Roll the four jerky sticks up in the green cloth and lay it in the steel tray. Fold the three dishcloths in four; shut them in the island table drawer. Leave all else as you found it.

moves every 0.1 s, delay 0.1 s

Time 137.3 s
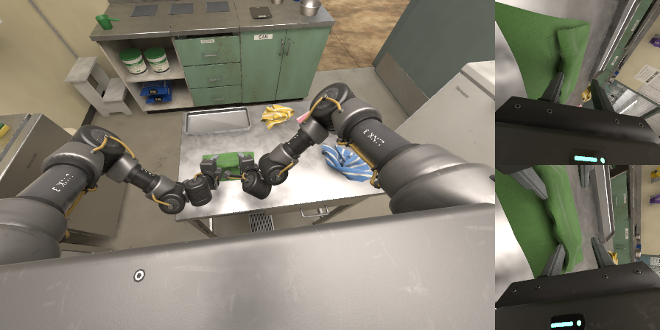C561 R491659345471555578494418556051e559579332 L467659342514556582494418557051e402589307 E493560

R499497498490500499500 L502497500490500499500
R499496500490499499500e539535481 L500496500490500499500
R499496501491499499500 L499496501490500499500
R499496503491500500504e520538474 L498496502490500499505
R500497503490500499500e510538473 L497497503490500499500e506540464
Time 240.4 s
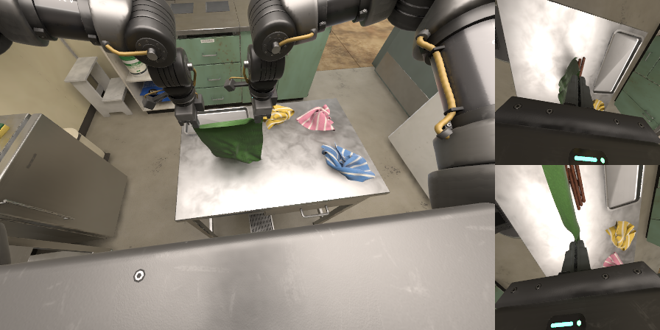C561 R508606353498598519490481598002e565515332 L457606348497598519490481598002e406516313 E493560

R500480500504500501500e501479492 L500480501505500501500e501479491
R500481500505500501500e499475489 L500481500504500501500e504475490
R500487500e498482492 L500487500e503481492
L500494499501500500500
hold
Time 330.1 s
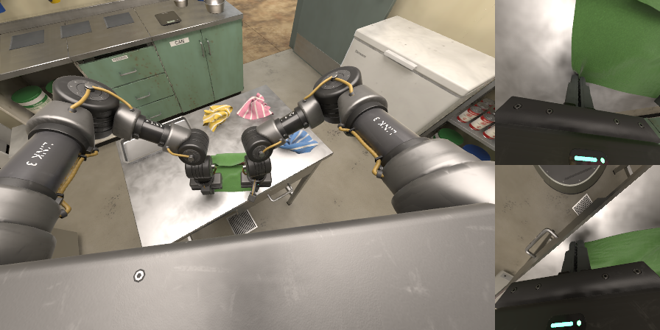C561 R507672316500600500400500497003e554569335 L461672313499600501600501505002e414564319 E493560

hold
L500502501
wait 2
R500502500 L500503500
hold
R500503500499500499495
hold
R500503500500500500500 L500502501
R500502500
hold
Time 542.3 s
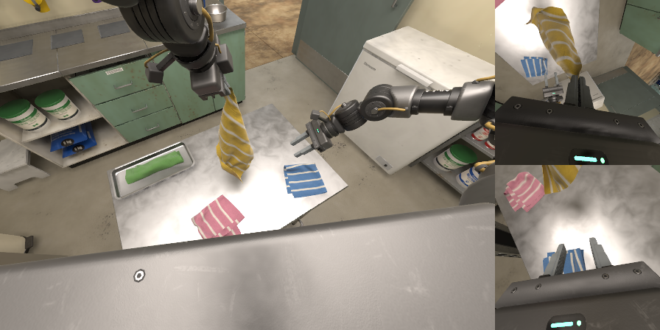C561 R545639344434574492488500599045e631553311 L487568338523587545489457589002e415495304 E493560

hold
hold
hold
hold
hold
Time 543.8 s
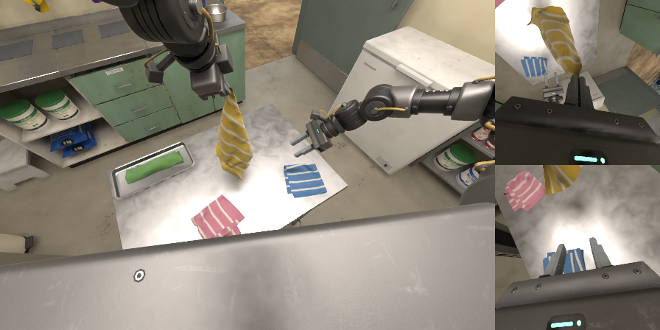C561 R545639344434574492488500599045e631553311 L487568338523587545489457589002e415495304 E493560

hold
hold
hold
hold
hold
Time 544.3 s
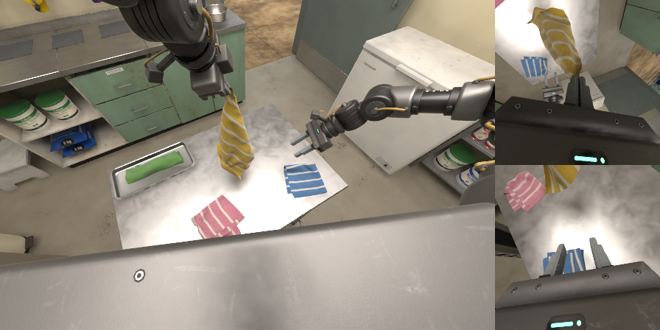C561 R545639344434574492488500599045e631553311 L487568338523587545489457589002e415495304 E493560

hold
hold
hold
hold
R498501500500500503500 L500501500502506503500
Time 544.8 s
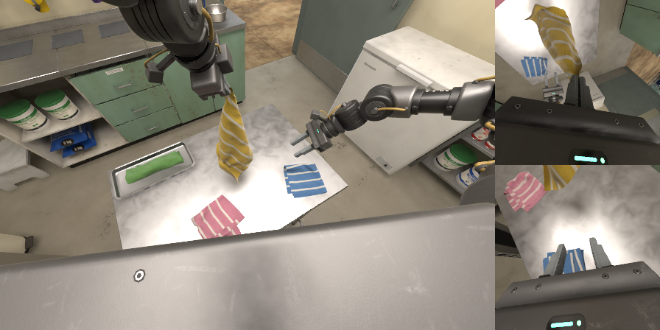C561 R545639344434574492488500599045e631553311 L487568338523587545489457589002e415495304 E493560

R496500500499500505500 L500501500504513507500
R496500500499500507500 L499500500504516509500
R496500500499500507500 L500500501504516508500
R496501499499500507500 L499501501504516508500
R495501499499500507500 L499501500504516508500
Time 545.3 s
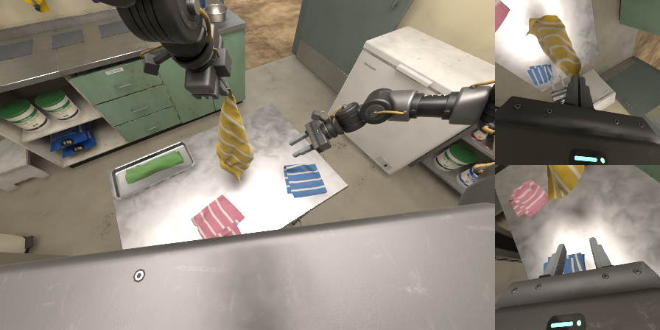C561 R543639344427568491488500599045e632557310 L486568338523586545514451586002e413495304 E493560

R495501500500500507500 L499501500504516509500
R495500500500500507500 L500500500504516509500
R496500500499501506500 L500501500504516509500
R496500500499501507500 L499501500504516508500e489498495
R496500499499500507500 L499501500504516508500
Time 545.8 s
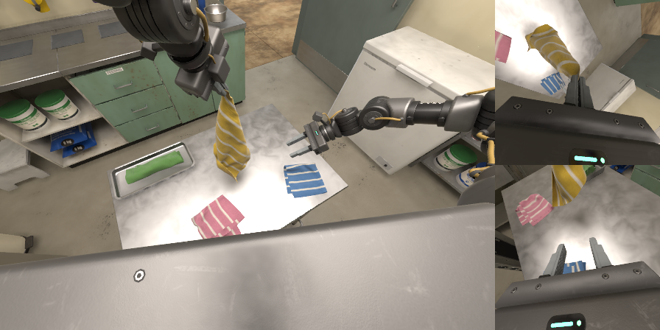C561 R540638344420559491488500599045e632561309 L485568338522587545545450574002e413494303 E493560

R496500499499500507500 L499500500504516508500
R495500500499500507500 L499500500504516508500
R496501500499500507500 L499501501504516508500
R496501500499500507500 L499501501505516509500
R496500500499500507500 L499501500505516509500
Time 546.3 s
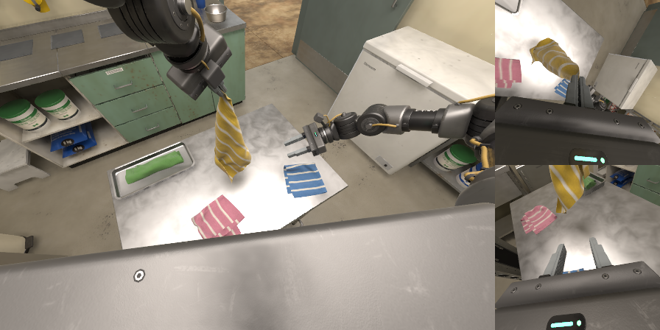C561 R538638343413548490488500599045e632565308 L484568338523587545570454554002e412493302 E493560

R496500500499500507500 L499500500504516509500
R496500499500500507500 L499500500504516508500
R496500499500500506500 L499501501504516508500
R496500500499500506500 L500501500504516508500
R496500500499500507500 L500501500504516508500
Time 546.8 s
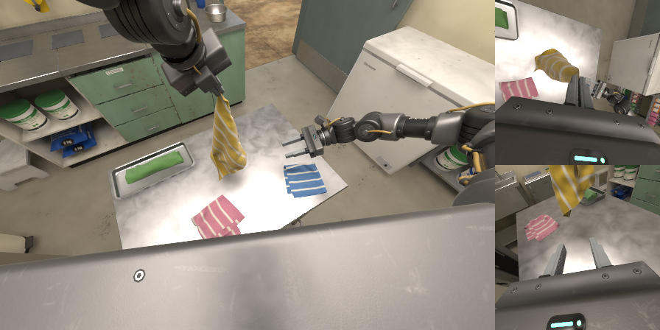C561 R535637343408538489488500599045e632570307 L483568338523586545588462528002e410493302 E493560

R496500500499500507500 L499500500504516508500e491497494
R496500500499500507500 L499501501504516509500
R496500500499501507500 L499500500504516509500
R496500499499501507500 L500501500504516508500
R496500500499500507500 L499501500504516508500
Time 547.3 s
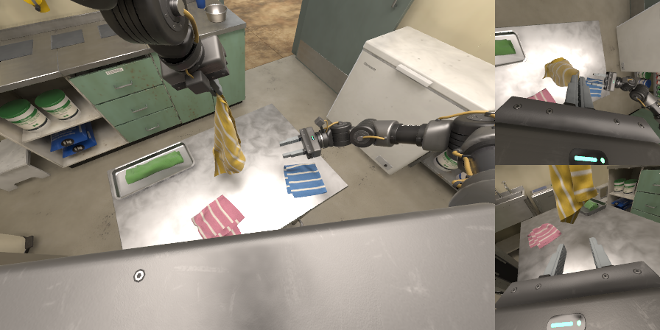C561 R532637342404527489489500599045e630576306 L482568337523586545597475499002e410492301 E493560

R496500500499500507500 L499501500504515508500
R497500500499500506500 L499500501504514508500
R499500500500500504500 L500500501503510505500
hold
R501501500
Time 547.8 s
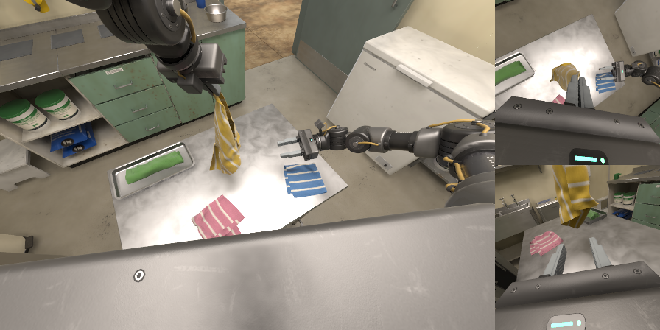C561 R530636342402518489488500599045e629580305 L481568337523586545596487476002e409492300 E493560

hold
hold
hold
hold
hold
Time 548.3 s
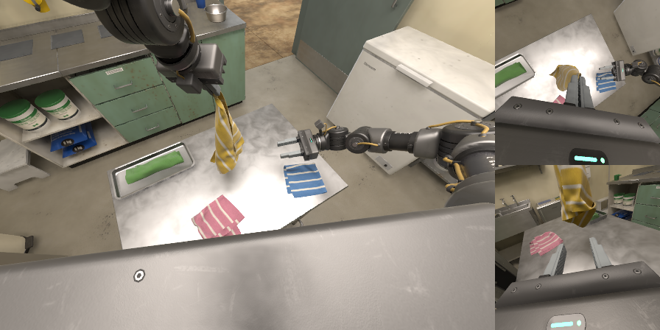C561 R530636342402518489488500599045e629580305 L481568337523586545596487476002e409492300 E493560

hold
hold
hold
hold
hold
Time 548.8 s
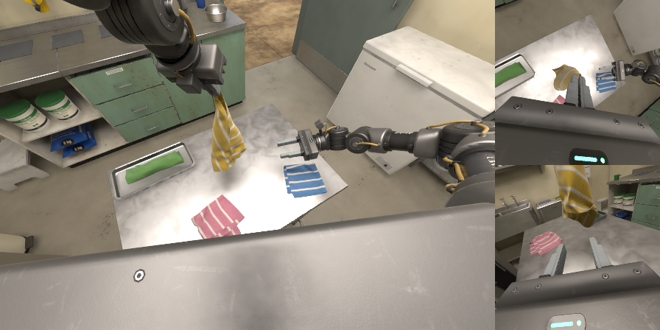C561 R530636342402518489488500599045e629580305 L481568337523586545596487476002e409492300 E493560

hold
hold
hold
hold
hold
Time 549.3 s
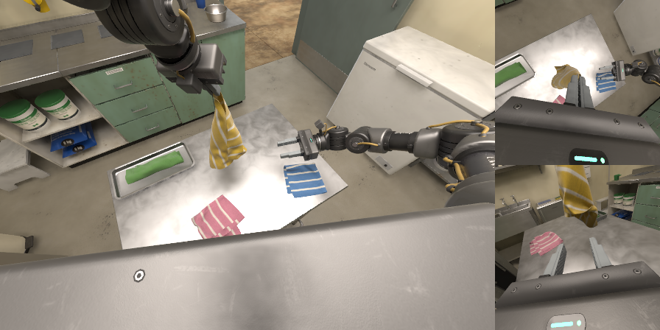C561 R530636342402518489488500599045e629580305 L481568337523586545596487476002e409492300 E493560

hold
hold
hold
hold
hold
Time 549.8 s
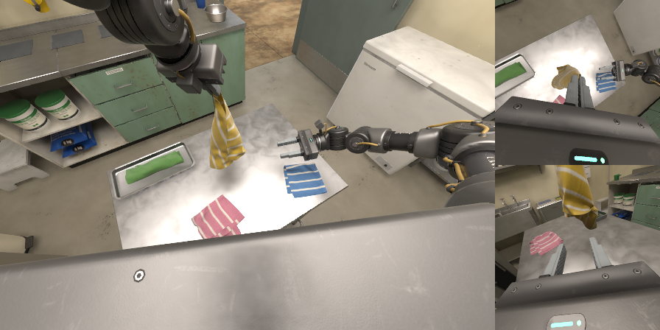C561 R530636342402518489488500599045e629580305 L481568337523586545596487476002e409492300 E493560

hold
hold
hold
hold
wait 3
R502501500 L501502504
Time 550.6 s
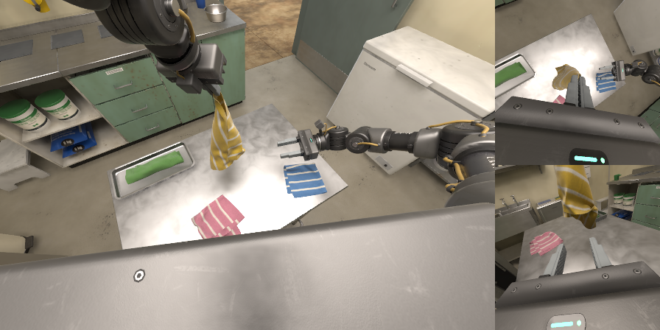C561 R530636342402518489488500599045e629580305 L481568337523586545596487476002e409492300 E493560

R510501499500500497500 L501505521
R519501497499500493500e509483499 L502508541
R524502496499500492500e512478497 L504511548
R524502496500500492500 L505513546
R524502496500500491500 L508515537
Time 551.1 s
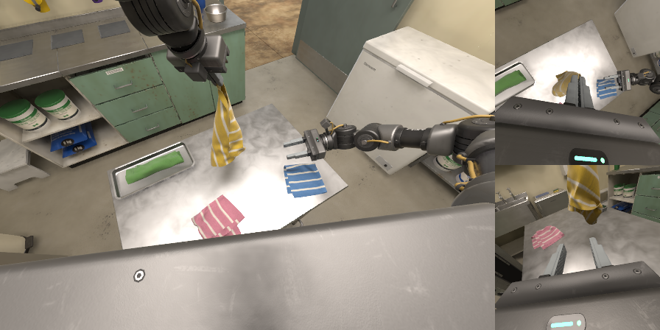C561 R539637340404527489489502599045e634573303 L482572354523587544596487476002e411499306 E493560

R523500496500500491500 L510516528
R522501496500500491500 L512517520
R522502497500500491500 L513518513
R523503498499501490500 L516521504500500501500e512508507
R522503498498501489500 L519523496499499502500
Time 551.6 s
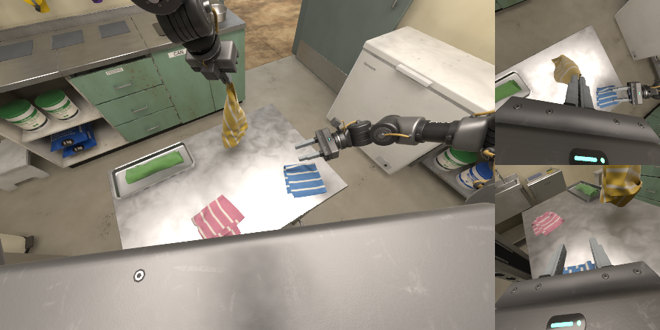C561 R549637338410542490490504599045e639564300 L487581363523587545596487476002e418506312 E493560

R523503498498502488500 L523526488499499503500
R522503499499502488500 L526528482499499503500
R520503499499501489500 L526529481499499503500
R516503499498501489500 L525528481498499503500
R511504499498502489500 L523526483
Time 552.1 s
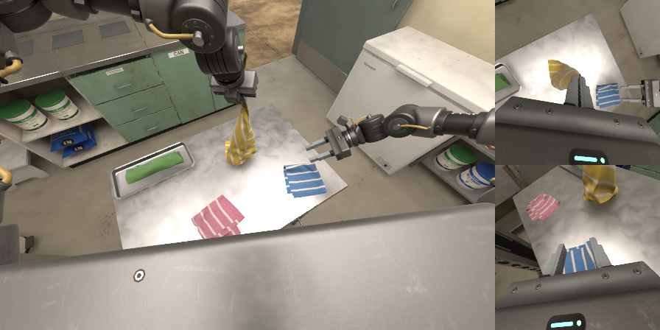C561 R559638337420559491494508600045e642557298 L499594355518588543597491478002e432511316 E493560

R507504499498503489500 L522525484498500502500
R504505499497503489500 L520524485498499502500
R502505501497503489500e496489506 L518523487498499503500
R501506502497503489500 L512523491
R501506502498504490500 L507522495499499502500
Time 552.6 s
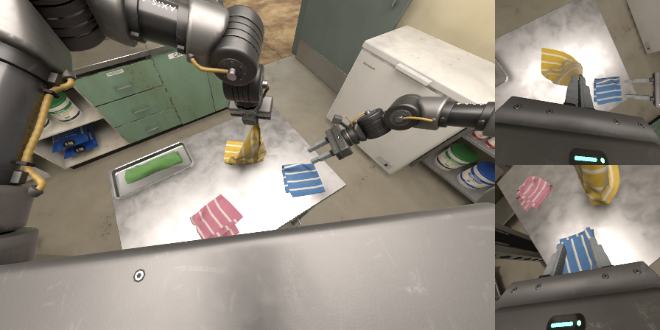C561 R559640338432573492502512599045e638553301 L506605348513590541598495480002e441518319 E493560

R500507501497504490500 L498520501498499503500
R499507500497505490500 L489517508498499504500
R496507500498505490500 L479516514497499504500
R492508500498505489500 L472515520498498504500
R489508501497505489500 L466516524498498504500e484504502
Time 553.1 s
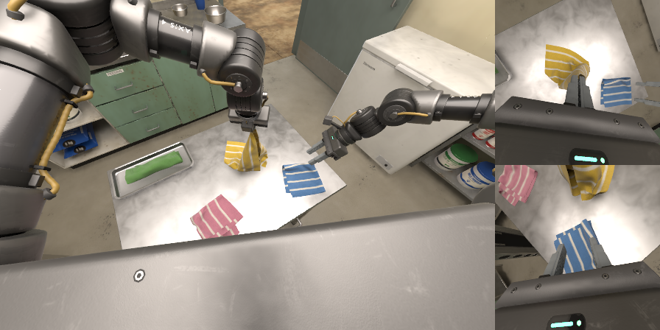C561 R558643337445584494513515598045e634552306 L499614352507592538598500482002e440523321 E493560

R487507500497506490500 L465518524498499504500
R486507500497506491500 L467521523497499504500
R486507500498507491500 L471524521497498504500
R485508500498507491500 L473527522498498504500
R484508500498508492500 L475530521498499505500
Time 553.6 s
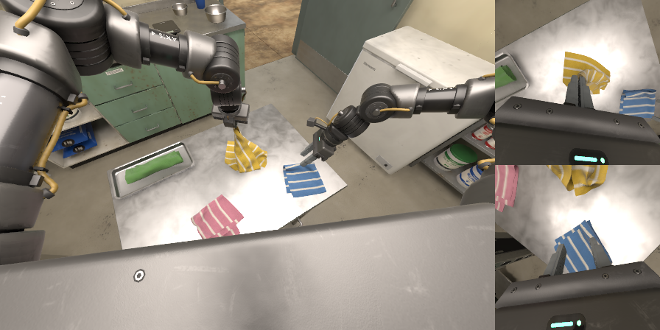C561 R552645336460592496527516595045e628551313 L485624363500594534599506485002e437529321 E493560

R483508500498508492500e472497523 L477531519498499505500
R483507500498507492500 L479531517498499505500
R483507500498507492500 L481529515499499504500
R481507500498508493500 L482530514499499504500
R479508500499508493500 L482530513499498503500e494527502
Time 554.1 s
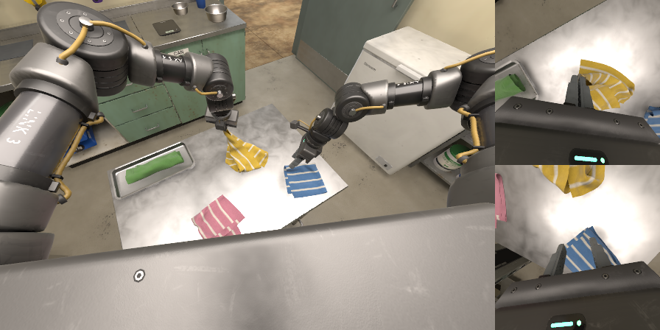C561 R543649336472596497542515590045e615551324 L474640371492595531598512486002e437541323 E493560

R478507500499508493500 L483530512498498503500e494529501
R477507501499508494500 L484530510498499503500
R478506501499507494500 L487528508499499503500
R486505500499504496500 L493518504e496518500
hold
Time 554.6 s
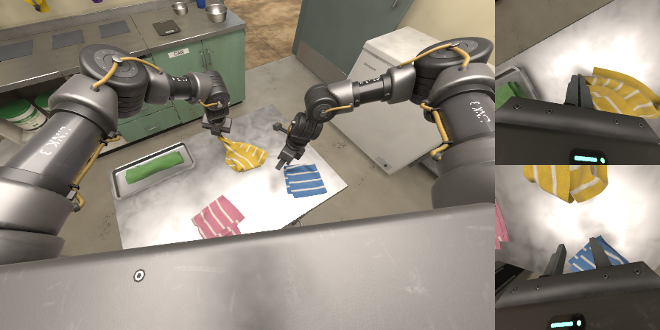C561 R533652336482598498553511584045e600553331 L467653375488595528598516488002e439554322 E493560

R502501500500501500500 L501501501500500501500
hold
hold
hold
hold
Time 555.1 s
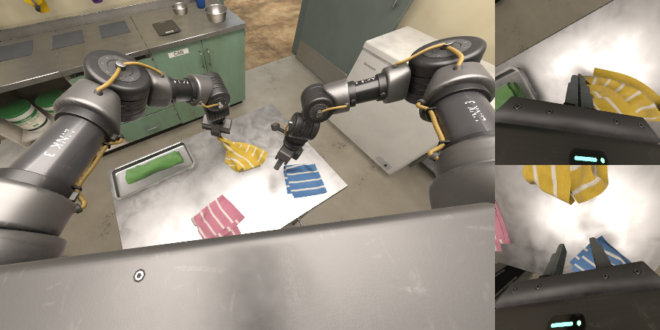C561 R532652336482598498554511583045e599553332 L466653375487595528598517488002e438554323 E493560

hold
R499502501
R494504504500499499500
R487507507
R483508509500499498500
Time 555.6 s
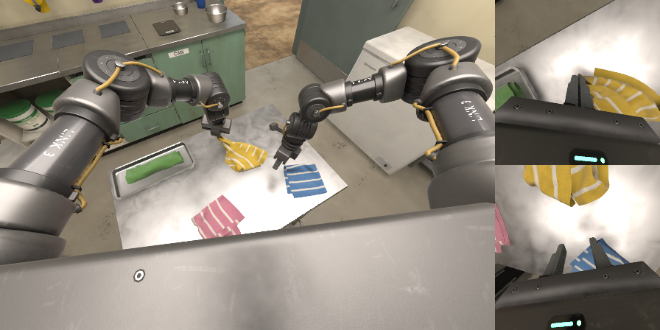C561 R530653337484599498554511584045e595553333 L466653375487595528598517488002e438554323 E493560

R482509509500499498500
R482508509500499498500
R482508509501499498500e468503507
R482508509501499498500e468502506
R482508509e468503505
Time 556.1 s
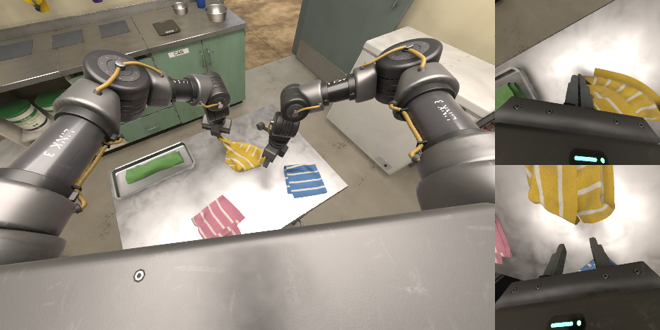C561 R520656342487599498552508585045e582556336 L467653375487595528598517488002e439554323 E493560

R483508509500499498500e468503504
R484508509
R490506506501499499500
hold
hold
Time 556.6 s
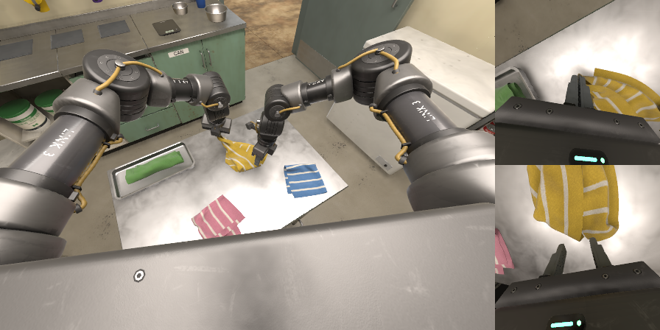C561 R514659345490599499551507586045e574557337 L467653375487595528598517488002e439554322 E493560

hold
hold
R504501502503493501500
R507501504506487501500
R509500504508483501500
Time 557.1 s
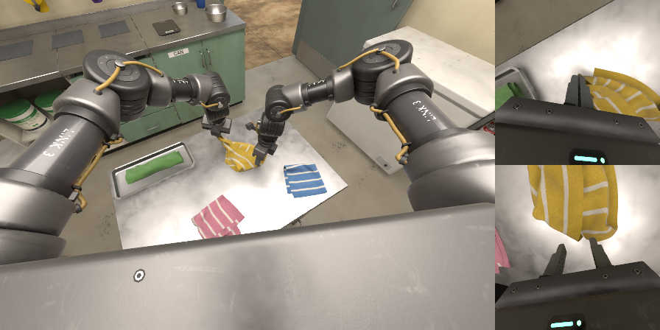C561 R515659346489599502544503590045e575557337 L467653375487595528598517488002e439554322 E493560

R509500504508483502500
R510501504508483502500
R509501504508483502500
R508501504508483501500e504494500
R507501504508483501500e504494500
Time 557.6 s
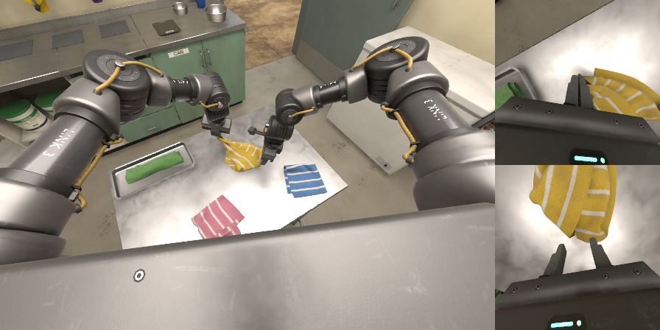C561 R519659348484598512515491598045e581555336 L466653375487595528598517488002e438554323 E493560

R506501504508483502500e505497499
R506501503507483502500
R506501504508483502500
R505501504508483502500e511505497
R505501503508483502500e514508496
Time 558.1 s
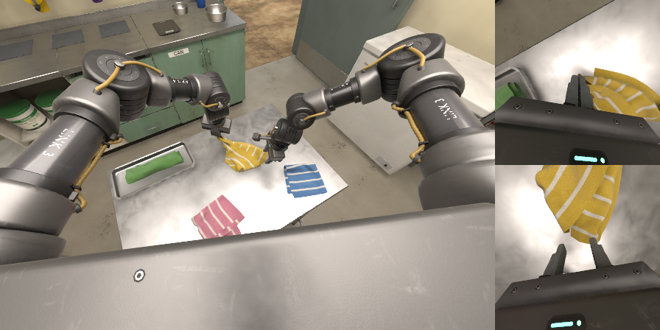C561 R521659350477595519485477596045e588554335 L467653375487595528598517488002e438554323 E493560

R504500503508483502500e514509495
R504500503508483501500e511503497
R503501503508483501500
R503502502508483502500e512508495
R502501503508483502500e516512493
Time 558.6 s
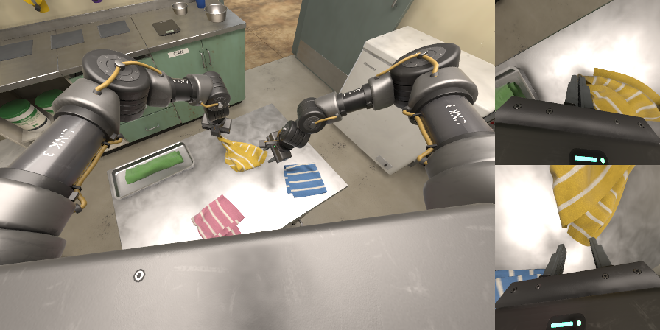C561 R522659351468592524459464583045e597558332 L467653375487595528598517488002e438554323 E493560

R503501503508483502500
R503501503508482502500
R502501502508482502500
R501501502508483502500
R500501502508483502500
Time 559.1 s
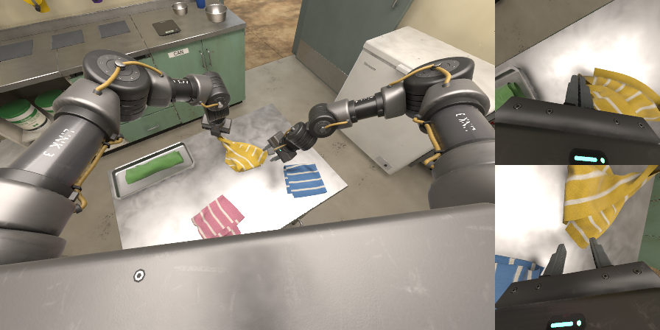C561 R523659352458587526437452561045e604561328 L466653375487595528598517488002e438554323 E493560

R500501502508483502500
R500501501508483501500e508508495
R500502501508484502500
R500504502506488503500
R499507501503491504500
